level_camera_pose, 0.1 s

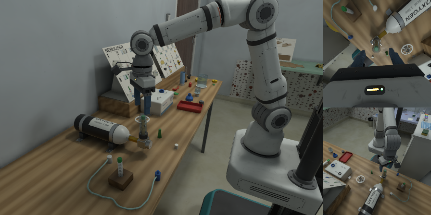R -58 319 640, 0 100 1, -51 -1 86, 70. Camera 532, 2 45 89, 100 -4 0
R485580410500600501449499586070

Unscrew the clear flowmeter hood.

R485581410500600501464499593070
